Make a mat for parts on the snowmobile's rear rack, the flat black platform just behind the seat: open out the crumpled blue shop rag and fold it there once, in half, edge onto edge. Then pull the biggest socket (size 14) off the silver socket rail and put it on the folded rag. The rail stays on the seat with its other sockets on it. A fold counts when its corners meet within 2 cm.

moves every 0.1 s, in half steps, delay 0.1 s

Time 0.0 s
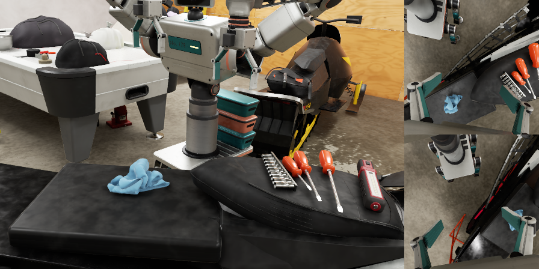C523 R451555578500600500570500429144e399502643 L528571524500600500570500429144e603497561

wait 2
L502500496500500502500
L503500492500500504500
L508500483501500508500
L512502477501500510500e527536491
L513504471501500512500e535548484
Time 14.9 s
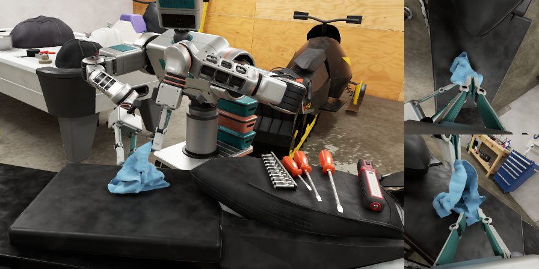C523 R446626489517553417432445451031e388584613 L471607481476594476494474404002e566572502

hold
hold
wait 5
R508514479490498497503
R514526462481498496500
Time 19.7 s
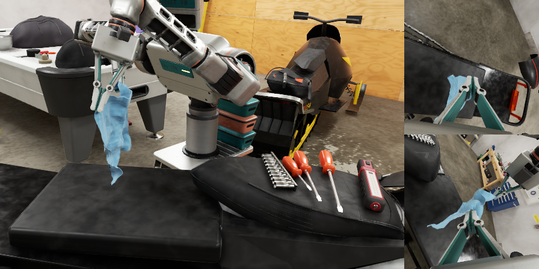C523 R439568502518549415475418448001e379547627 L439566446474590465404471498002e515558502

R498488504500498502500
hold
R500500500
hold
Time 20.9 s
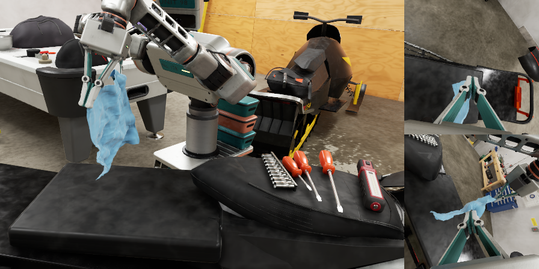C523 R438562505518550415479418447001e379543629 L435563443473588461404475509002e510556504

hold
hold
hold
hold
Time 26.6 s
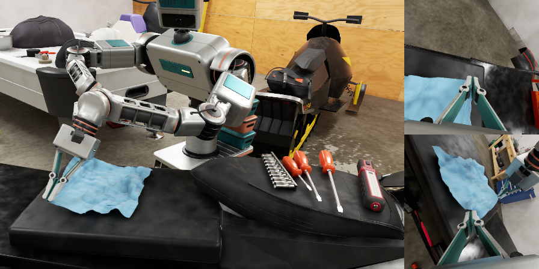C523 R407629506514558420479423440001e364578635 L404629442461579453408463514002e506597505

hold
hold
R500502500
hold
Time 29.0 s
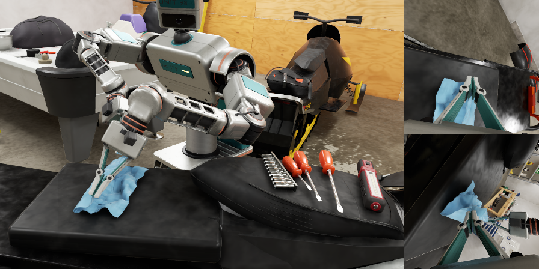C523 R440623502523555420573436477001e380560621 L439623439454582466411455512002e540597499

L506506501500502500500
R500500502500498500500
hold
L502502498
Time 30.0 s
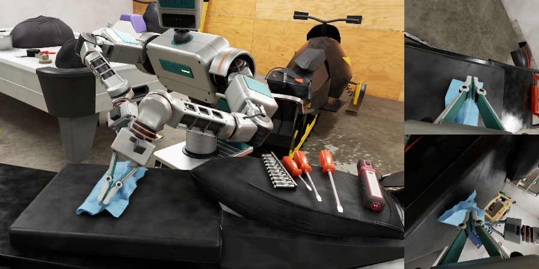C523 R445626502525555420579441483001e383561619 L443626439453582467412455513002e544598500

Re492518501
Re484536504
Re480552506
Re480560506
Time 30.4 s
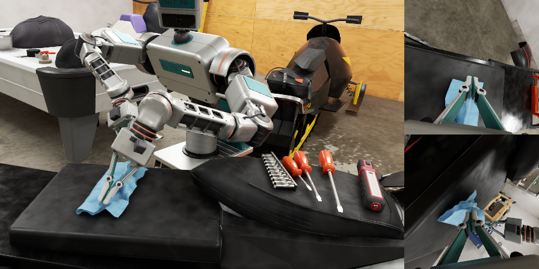C523 R444626502524555420579441483001e381564619 L443626439453582467412455513002e544599500

R506502499498498504500e486558503 L502504500
R520518496493488515500 L514522501500500502500
R537532492488480525500 L524542500502500504500
R551540491485472532500 L532550499
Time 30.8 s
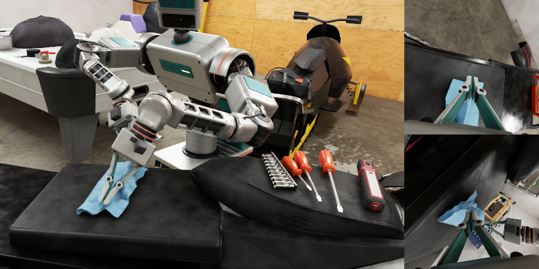C523 R445627502525555420580442485001e379573619 L443627439453582467412455513002e545599500

R550538495487474531515e528522479 L532546499502502504514
R532528499492482521500 L520530502500502504500
R514512501 L512514501
hold
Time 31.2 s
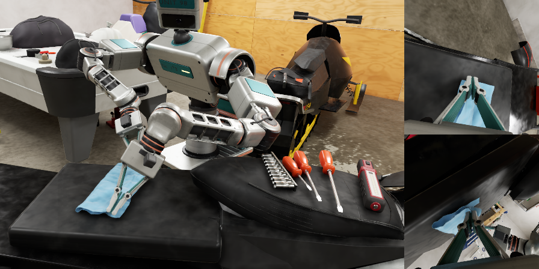C523 R453634501527553420590457501004e384576616 L448635439451581468413453512003e551602501

R501496506 L504498500500500500500
R500488518 L512500499
R499480530502502496507 L522500498500500498504
R496470537506512483500 L530492499500500500500
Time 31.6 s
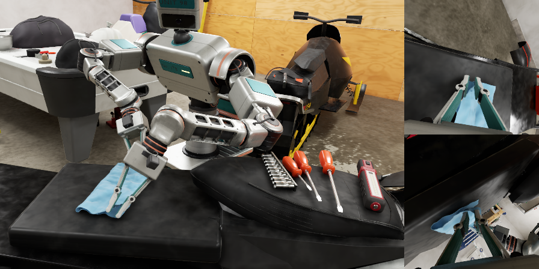C523 R453633502527553420591458502020e382576617 L450635439451581468413452513019e553602502

R490466539513520471505 L530480501500500500509
R483466536518528460500 L528462503
R479466536520532456506 L523444508500500500508
R479464536520532454500 L521428512
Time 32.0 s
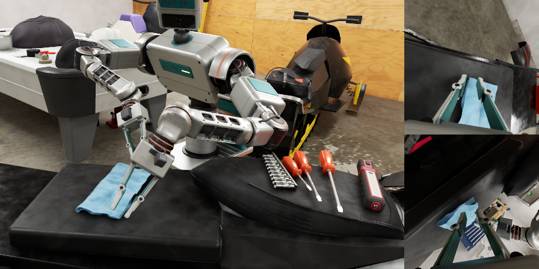C523 R452628508527554420584446491028e378575620 L454632439451581468413452513029e557600502

R479466536520534454506 L519424512500500500507
R479466534522534454500 L519426512
R483470530520530458500 L517434512
R488478519513520473500 L513456509
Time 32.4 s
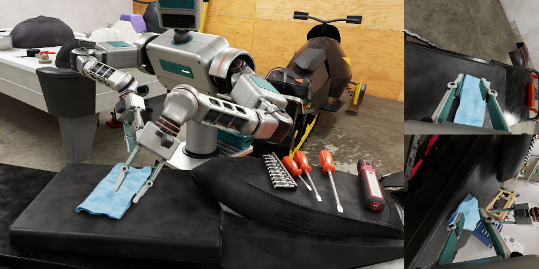C523 R449622514526556422562428469040e372578625 L458620441451581468413452513045e559596502

hold
R498498502502502496500
L500500498
hold
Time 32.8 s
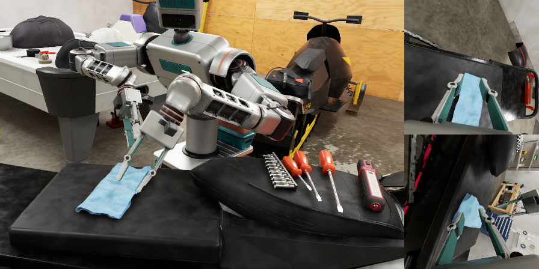C523 R447619517526558423550423459040e370579627 L460614442451581468413452513045e560593501

hold
L500500500
R502502498501506494500
R507502491512522475500
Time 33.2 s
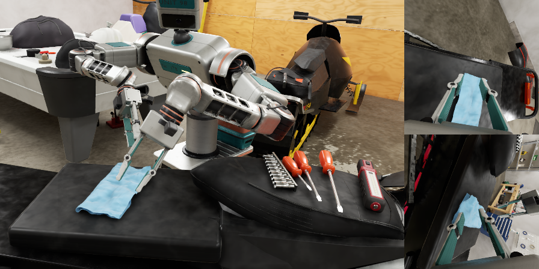C523 R447619517527558423550423460040e370579627 L459614442451581468413452513045e560593501

R513504487522540456497
R514504482528552441500
R516508482530556437495
R516506480530558437500
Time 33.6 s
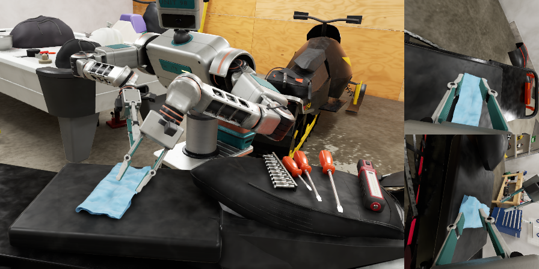C523 R449620515525561424518420442035e374585624 L459614442451581468413452513045e560593501

R516506480530558437500
R516506480530558437500
R516508482528558437500
R516506482528558437500
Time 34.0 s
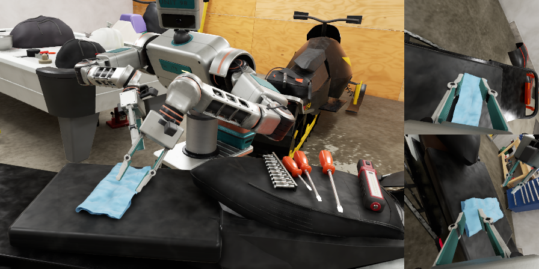C523 R451621512523565427474432431035e379591620 L459614442451581468413452513045e560593501

R516506482528558437496
R518506482530556437500e536522480
R516506482530556437495e532514483
R516506482530556437500e526500483
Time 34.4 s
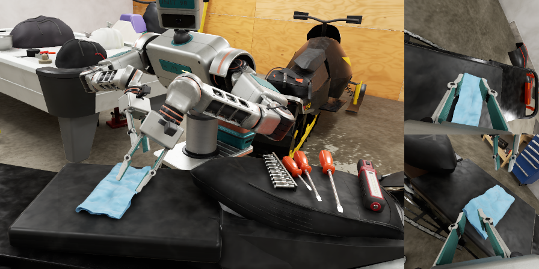C523 R454622509524568431431462439031e386597617 L459614442451581468413452513045e560593501

R517506484526552443500e523502486
R511504489518536462500e515500490
hold
hold
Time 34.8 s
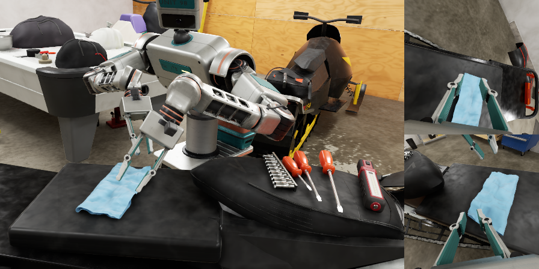C523 R457623506527571434409497460030e390597614 L459614442451581468413452513045e560593501

hold
hold
R506516481498500500482e513500493 L541484506504498496500
R512530463500500500470e525494485 L584468512505496491503
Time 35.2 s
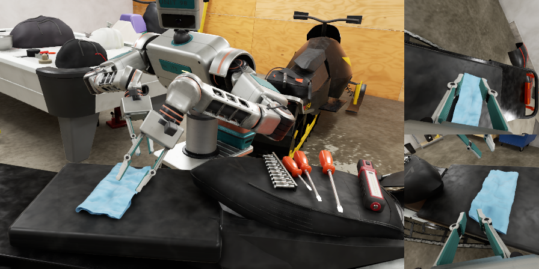C523 R457623506527571435408500462030e390597614 L459614442451581468413452513045e560593501

R518542454e536496480 L618452516507494487500
R518544458 L627452520509492485500
R509546469 L625452520509492485500
R506542481 L625452520509492485500
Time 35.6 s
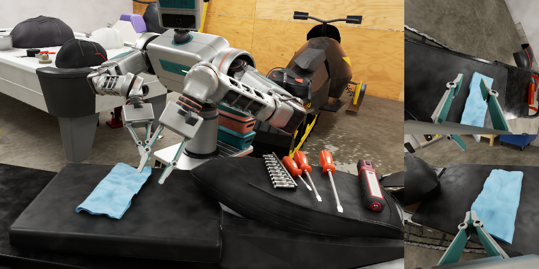C523 R459629499527571435408500462000e396597611 L476608444457584469410457508048e570587504

R505538489498500500500 L629454519511494485500
R502536496 L629456519511494485503
R500528498 L631462519510492483500
L633468519510492483504
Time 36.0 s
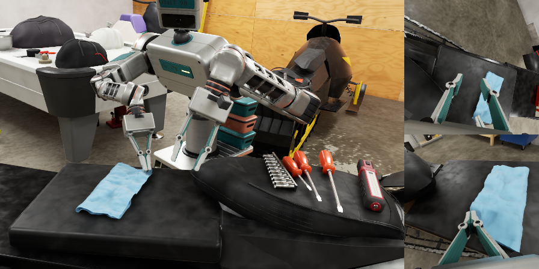C523 R460636497527571434408500462000e399600611 L497600448465589471407464502051e582581509

L635474521510492483500
R500498500 L637480519510492483504
R498478502 L637490519510490483500
R497456508500500500514 L637496521512490481504
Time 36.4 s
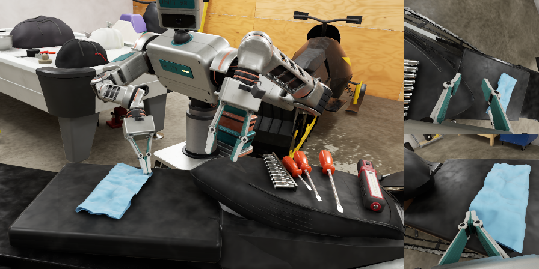C523 R460637497527570434408500462000e399601611 L520595451475593474404473496058e592576515

R492440521 L637504521512490481500
R489440533500500500530 L635508523512490481504
R484446544 L635512521512490481500e547482550
R482454546 L629510519510490481500e538484542
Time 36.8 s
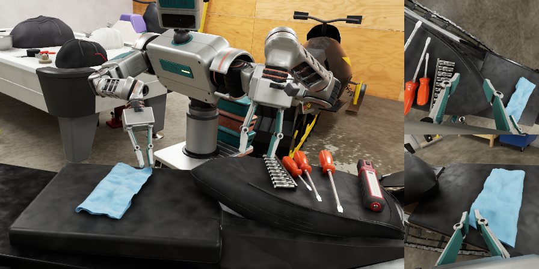C523 R459629500527570434408499462029e395597612 L543595454486597479402483489066e601572523

R487468535 L592508515
hold
L514502503502500496500
L502502500502500498500
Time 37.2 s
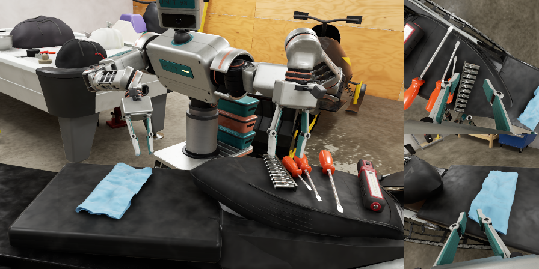C523 R457623506527570434407499462030e389594614 L560596457494598483402492484066e607570530

hold
L500500500
hold
hold
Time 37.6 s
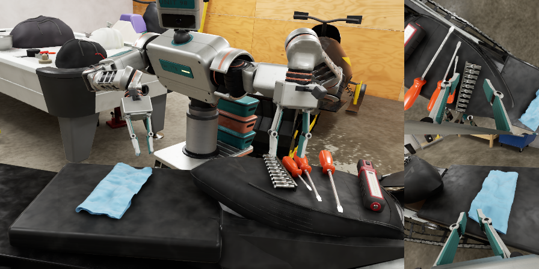C523 R457623506527570434408500462030e389594614 L560596457495599484402493484066e606570530

L498502498
hold
hold
hold
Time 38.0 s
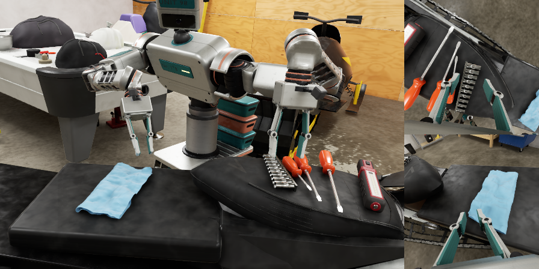C523 R457623506527570434408500462030e389594614 L560597457495599484402493484066e606570529

hold
L500530498
L497562494500502502500
L499586492
L497586492498502504500
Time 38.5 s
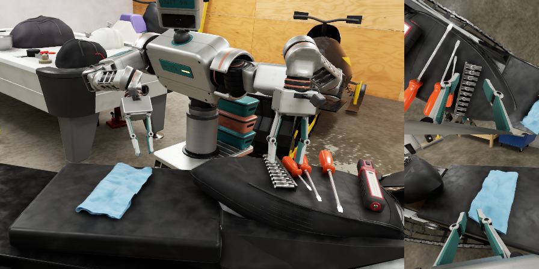C523 R457623506527570434408500462030e389594614 L560603456495599484401492485066e607570531

L498570496
L498552498498500502460
L498530500500500500460
L498516500500500500460
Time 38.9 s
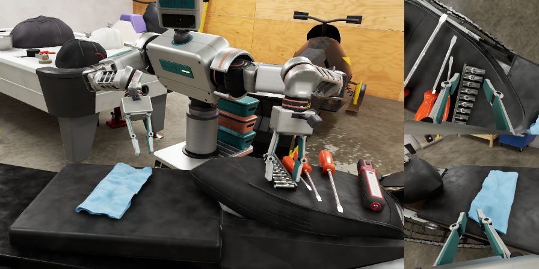C523 R457623506527570434408500462030e389594614 L559614456493598483402491485059e610570534

L498506500500500500460
L498506500500500500460
L498506500500500500460
hold
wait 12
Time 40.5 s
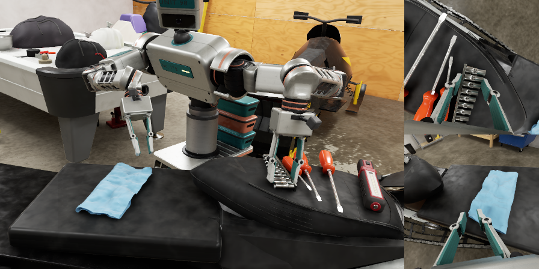C523 R457623506527570434408500462030e389594614 L559615456494598483401491485053e610570534

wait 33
L500500500
L502470500
L502434502e491504487
L493404509500504502500
L476402520500510502500
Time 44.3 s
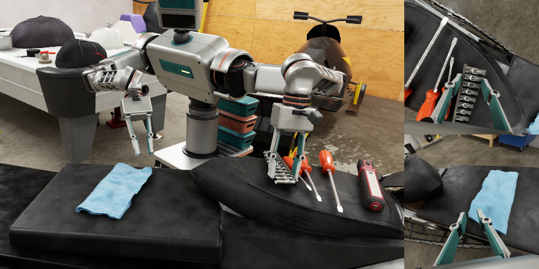C523 R457623506527570434408500462030e389594614 L559609456493598483401491486053e610570534

L451430531500528504500
R498500502498496500503 L430456539501544508500
R489480511487484509500 L411476551499558512500
R480458524476472520504 L399486558499562514500
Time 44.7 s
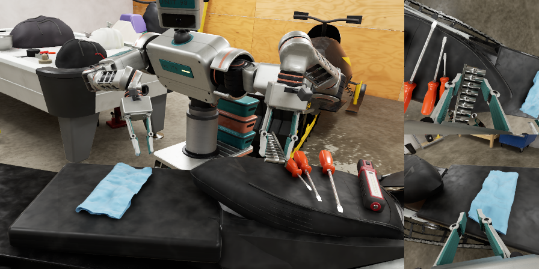C523 R457623506527570434408499461033e389594614 L551598461488598484401488503053e607570531

R473444531467462527500 L392492563499564514500
R471440535463458530503 L388496565501564514500
R471440535463456532500 L388496565501564512500
R471440535461454532500 L386496566501564512500
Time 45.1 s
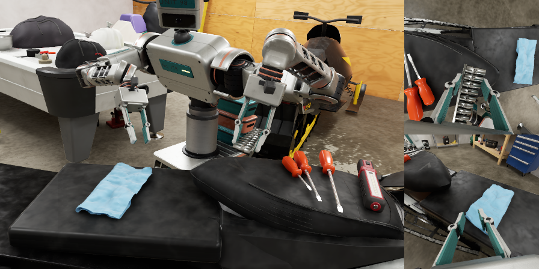C523 R453614511532561428420476445037e380592620 L533597471475596490410480539053e606571529

R473442533461454532500 L388496565499564512500
R475446531463456530503 L388496565499562514500
R481452528463456530500 L390496565499562514500
R482456526463456530500 L390496565499562514500
